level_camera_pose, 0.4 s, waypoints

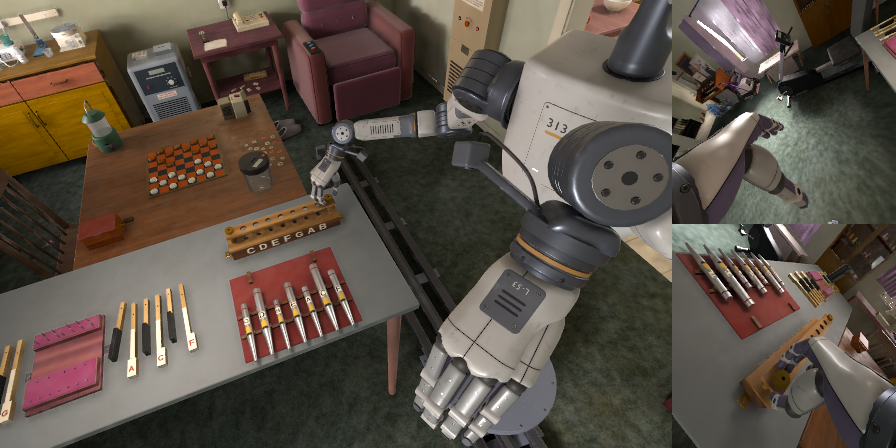R -112 904 943, 0 100 2, -77 1 -64, 37, tips 15 21 124, 24 72 125, 7 72 125, -10 40 66, -21 39 59. L 91 399 162, 0 100 0, 74 0 67, 96, tips 15 12 123, 21 -106 124, 4 -106 125, -13 -107 122, -28 -104 102. Base. Camera 1816, -7 74 67, 100 10 0
R472726486500600502423501436037t500500500i500500500m500500500r500500500l500500500 L523600290500600500574500567096t500500500i500500500m500500500r500500500l500500500 B500500500

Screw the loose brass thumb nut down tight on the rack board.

R472725486500600500444500417022t500507500i500494500m500493500r499500500l500500501
